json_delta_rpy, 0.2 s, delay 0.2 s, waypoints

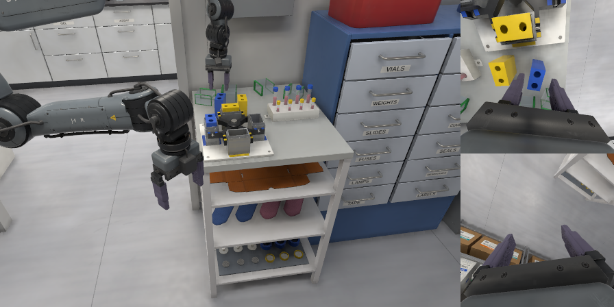R 463 15 176, 0 0 -100, 0 100 0, 94. L 80 541 145, -1 0 -100, -83 -55 1, 51. Base. Camera 915 -310 679, -54 60 -59, 74 67 -1

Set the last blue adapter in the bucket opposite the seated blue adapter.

{"right": {"position": {"x": 0.1, "y": -0.9, "z": -0.7}, "rotation": {"roll": -0.1, "pitch": 0.0, "yaw": 0.0}}, "left": {"position": {"x": -11.9, "y": 16.2, "z": -30.0}, "rotation": {"roll": -0.1, "pitch": 0.0, "yaw": -2.1}}, "base": {"forward": 0.0, "left": 0.1, "turn_left": 0.0}}
